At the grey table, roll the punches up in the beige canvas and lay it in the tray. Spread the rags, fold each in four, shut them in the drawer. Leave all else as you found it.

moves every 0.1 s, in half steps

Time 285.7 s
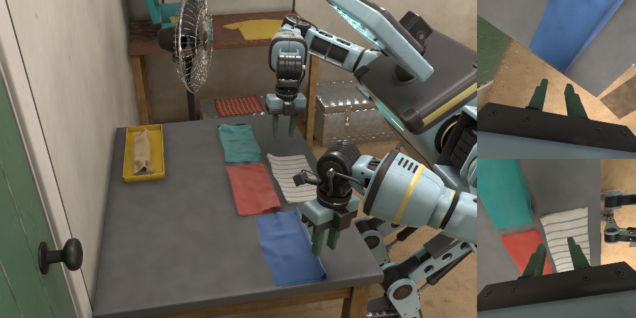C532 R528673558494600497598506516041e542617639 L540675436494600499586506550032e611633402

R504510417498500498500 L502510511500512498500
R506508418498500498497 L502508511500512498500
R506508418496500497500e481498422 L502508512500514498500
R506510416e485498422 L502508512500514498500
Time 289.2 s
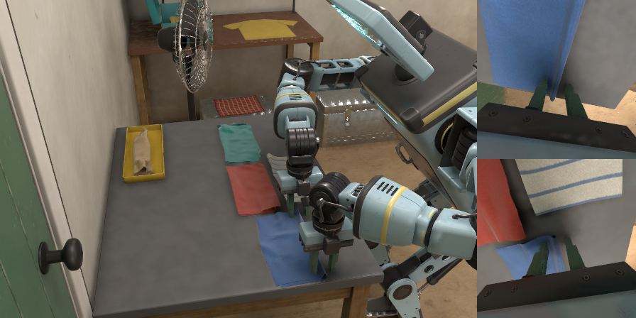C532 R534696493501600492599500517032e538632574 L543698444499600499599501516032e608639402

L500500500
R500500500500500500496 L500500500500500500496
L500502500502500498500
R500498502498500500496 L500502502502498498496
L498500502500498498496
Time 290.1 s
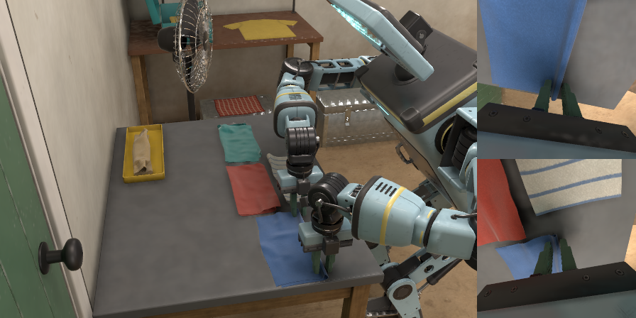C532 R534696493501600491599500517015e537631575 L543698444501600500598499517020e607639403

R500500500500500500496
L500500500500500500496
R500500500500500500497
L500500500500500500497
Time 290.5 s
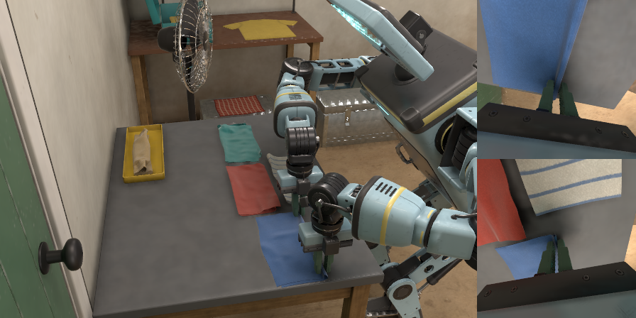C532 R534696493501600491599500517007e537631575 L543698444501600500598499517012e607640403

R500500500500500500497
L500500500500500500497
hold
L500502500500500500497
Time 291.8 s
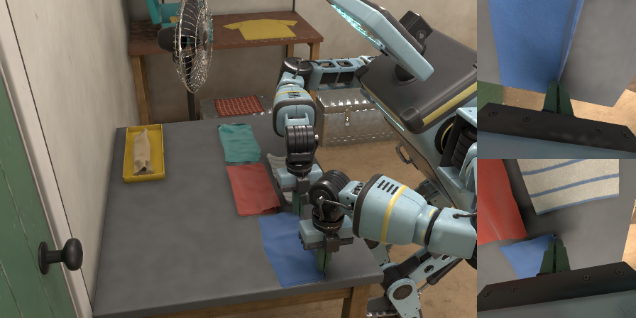C532 R534693493502599490599499517002e537631575 L543695444500600500599500516002e608639402

R494452501492500499500e497474516 L498450502
R498454502494500499500e499472516 L498450502e498478502
R498450502494500499500 L500450502
R500448502492502499500 L500448502500500498500
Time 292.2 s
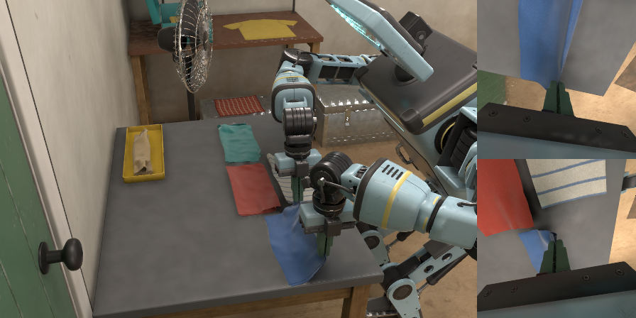C532 R533682494503599484599500516002e537625579 L542684444500600500599500516002e607635403

R504446503491502494500 L506446503501500494500
R512442504488500488500 L511442506500500490500
R519438507486500486500 L519438507500500488500
R527440509486502486500 L527440509502500486500
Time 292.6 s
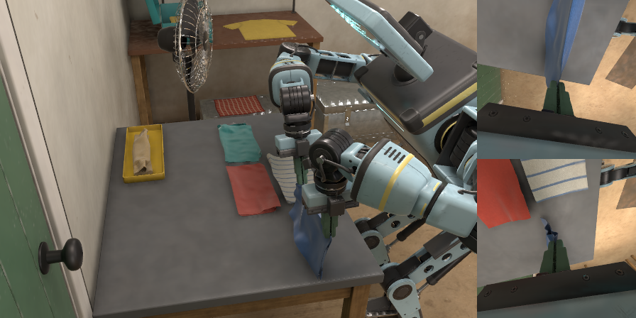C532 R536669495511596475598493516002e536622585 L545671446507600501598493516002e605631404

R531452507488502486500 L531452507502500488500
R533468508488500484500 L533468508502500488500e506480501
R533484510492500485500 L535484510502500488500e508486499
R533496510498502488500 L535494510502500488500
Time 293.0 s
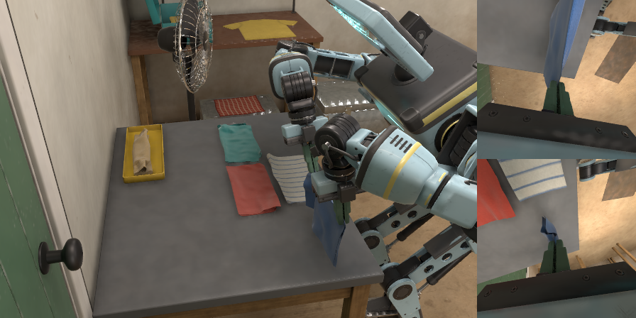C532 R543663497521593468597483516002e535622591 L553665448516599502597484516002e606628404

R537500508500502490500 L537500508502500488500
R541500509498500489500 L539500507502500488500
R545500510498500488500 L543502509502500488500
R541500509500500488500 L541500509502500490500
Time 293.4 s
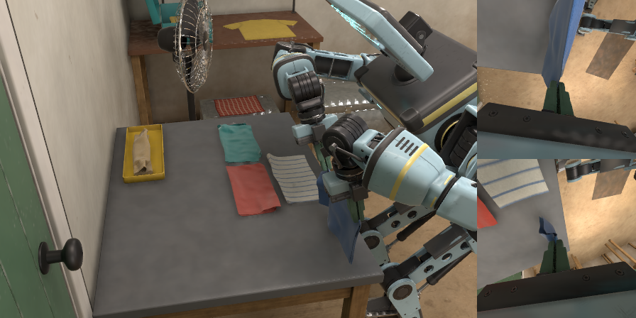C532 R553663499528590467596476516002e534624593 L562665450524597504596476516002e609629403

R525500506 L526500504
hold
R500500500 L500500500
hold
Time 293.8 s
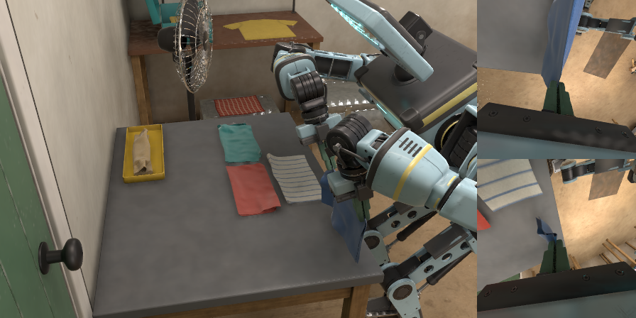C532 R555663499530590468595474516002e534624594 L564664450525597504595474516002e610629403

hold
hold
hold
hold
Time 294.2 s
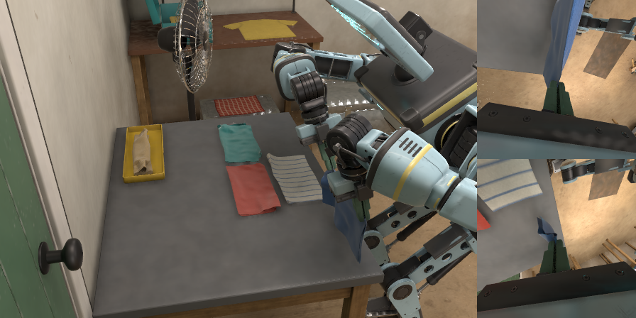C532 R555663499530590468595474516002e534624594 L564664450525597504595475516002e610629403

hold
hold
hold
hold
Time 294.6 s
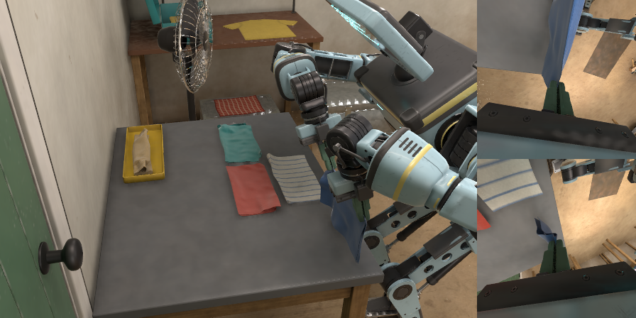C532 R555663499530590468595474516002e534624594 L564664450525597504595475516002e610629403

hold
hold
hold
hold
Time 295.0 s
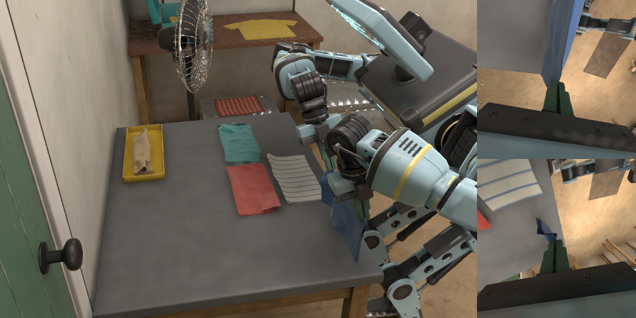C532 R555663499530590468595474516002e534624594 L564664450525597504595475516002e610629403

hold
hold
hold
hold
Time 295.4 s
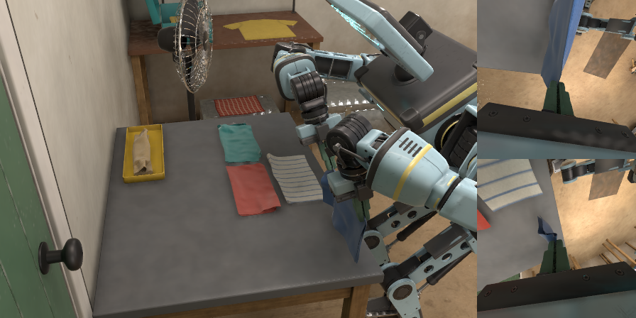C532 R555663499530590468595474516002e534624594 L564664450525597504595475516002e610629403

hold
hold
hold
R502514500500500498500 L504514501501500496500
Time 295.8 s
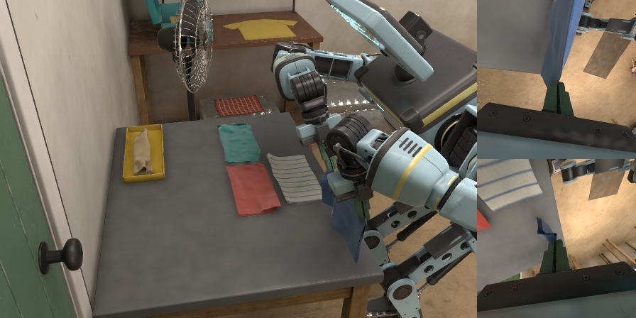C532 R555664499530590468595474516002e534624594 L564665450525597504595474516002e610629403

R504526501499500496500 L506528501501498494500
R504530501499500496500e497512506 L504532501501498494500
R502524500501500496500 L500524500501500496500
R494518499501500494500 L494518499501500496500
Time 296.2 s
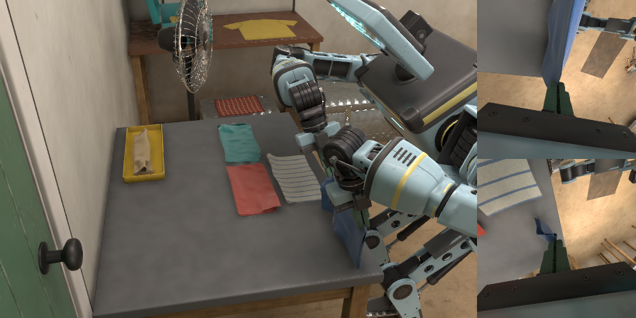C532 R555669499533589467594471516002e533627594 L565671450529596505594470516002e610631402

R484516497501500494500 L484516497501500494500
R472512495501500494500 L472512495501500492500
R464510494501500494500 L464510494501500494500
R463512494501500494500 L461512493501500496500
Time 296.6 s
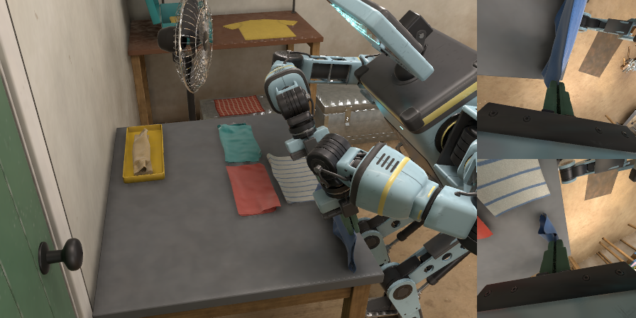C532 R549672498537587468593466516002e533631593 L558673449534594506593466516002e605632404

R462514496501500494500 L461514493501500494500
R463516494501500492500 L464516494501500492500e465498514
R464520494502500490500 L466520494502500490500e465492516
R466526494502500490500 L466524494502500490500e467492517
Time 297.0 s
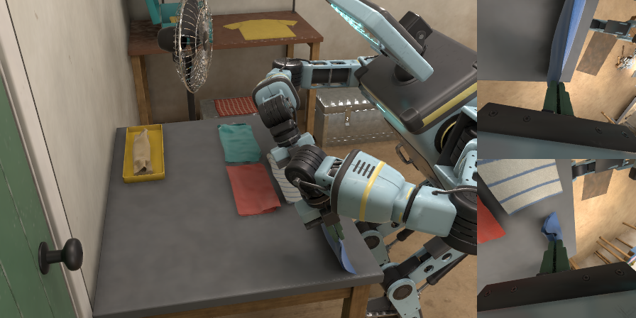C532 R541676497543585469590460515002e533636590 L550678448540591507590459515002e597631408

R466528494502500490500 L464526494502500490500e464494520
R468530495502500490500 L466528494500500490500e464496522
R468528495502500490500 L468528495500500490500e463494524
R470528495502500490500 L470528495501500492500e463500524
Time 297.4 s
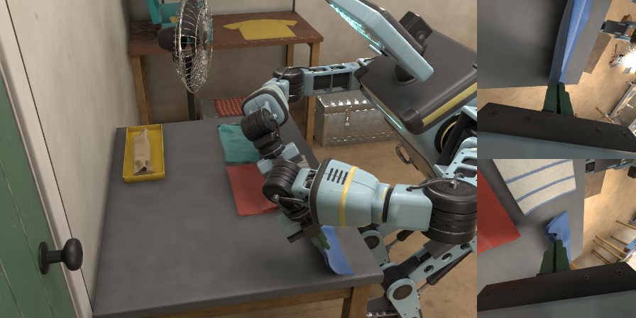C532 R534682496550582470587453515002e533641585 L543684447547588508586452515002e589630413

R470528495501500492500 L470528495501500492500
R470528495501500492500 L472528495501500492500
R472526495501500492500 L474528496501500492500e467508525
R476526496502500490500 L476526496502500490500e469496529
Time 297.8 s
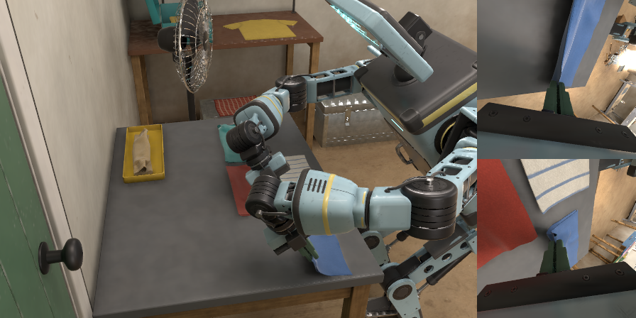C532 R527689495555578471583447515002e535646579 L537690445553584509583446515002e582632418

R478524496501500492500 L478522496501502492500
R480520497501500494500 L480518497501502494500
R484516497501500494500 L484518497501500494500
R486514498 L488516498
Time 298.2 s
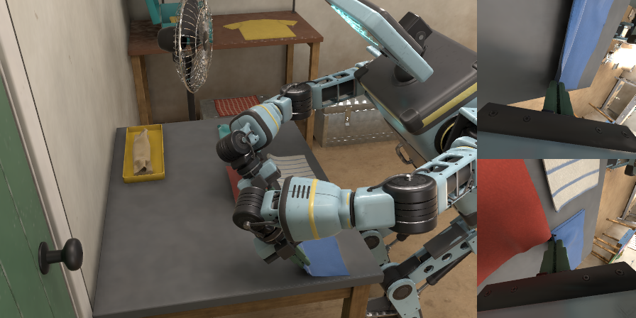C532 R523693494559575472580442514002e539649571 L533694445557581510580442514002e576634423

R488512498503500496500 L490512498501500496500
R494508499 L494506499
hold
hold
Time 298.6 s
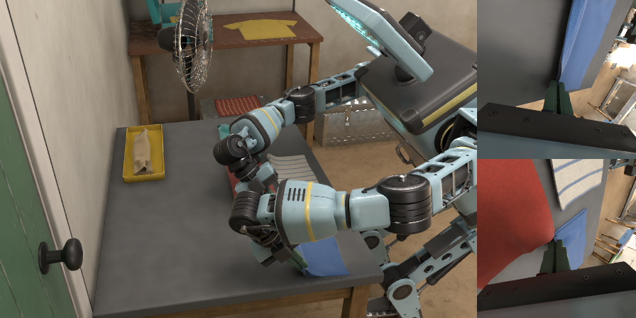C532 R522694494560575472580441514002e541650566 L532695445558581510580441513002e574636425

hold
R498500500500502500509 L498500498500500500510
R496500499 L497498495498500500509
L496498497
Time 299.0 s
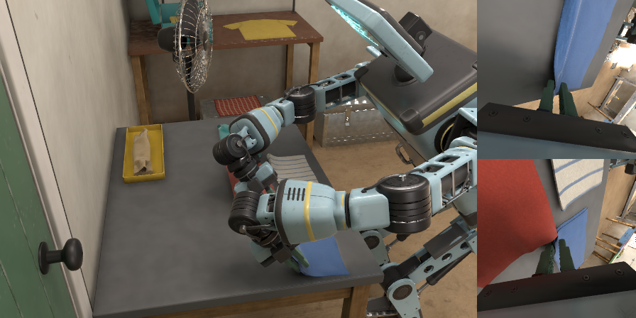C532 R522694494560575472580441513011e541650566 L531695444558581509580441514011e574636425

L498500500500500500500
R500498500
L500500500
hold
hold
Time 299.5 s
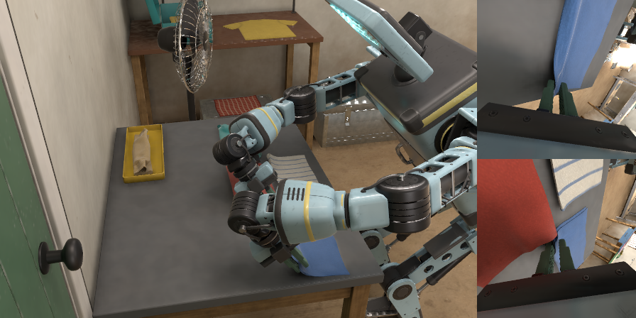C532 R522694494560575472580441513011e541649566 L531695444558581510580441514011e573636426

R492500499499500504503 L492498499499500504503
R486496500499500506506 L484494497499500506506
R484492501499500506500 L480490499499500508500
R483488503499500508500 L482488499499500508500
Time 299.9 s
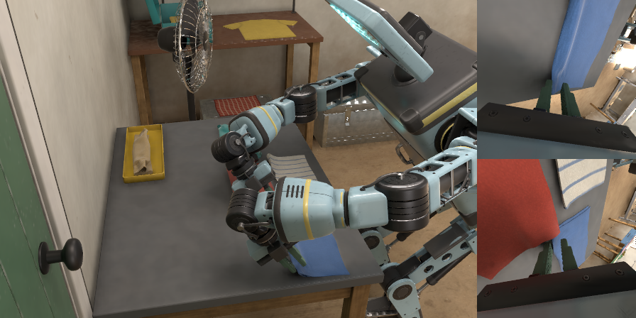C532 R519693494557577471582444513017e542648565 L528694444555583509582444514017e573635426

R487478508502498514500 L483480495498498514500
R487468516505496521505 L483472491495496519505
R487460526504494523500 L486464487492494521500
R487456532504494523500 L486460486492492523500e526468478
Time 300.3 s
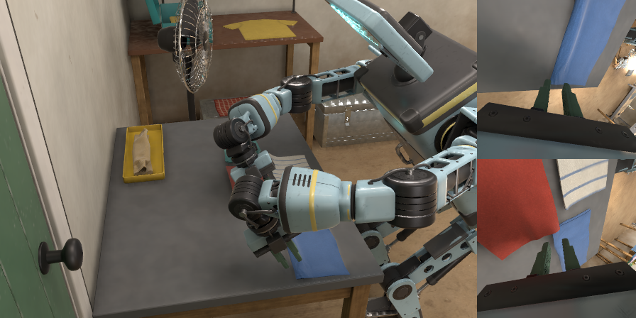C532 R517688496548584474588454514022e538642572 L525689442546589508587454517022e576631424

R488460536506496523500 L490462486494492523500e530468479
R490464537506496523504 L494466489494492521503
R493476539505496517500 L497476491493490515500
R495484542504498511500 L499482494496486510500
